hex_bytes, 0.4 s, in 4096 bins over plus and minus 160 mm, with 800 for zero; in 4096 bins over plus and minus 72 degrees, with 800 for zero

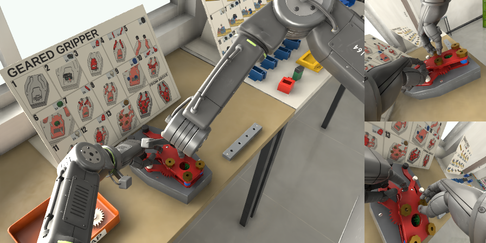R 8 621 499, 0 100 1, 7 -1 100, 13, tips 13 28 104, 20 52 105, 4 54 105, -8 35 49, -19 34 45. L -77 647 467, 33 94 10, -39 23 -89, 0, tips 28 -65 79, 25 -94 101, 5 -34 54, -8 -31 49, -19 -31 46. Base. Camera 701, 1 72 69, 100 -1 0

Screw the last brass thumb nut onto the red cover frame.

8017FB80480C80578DB4980073F82A80788A81680387A8178017F28488017F2835800800800800800800FFF800800800800800800800800800800800800800800800800800800
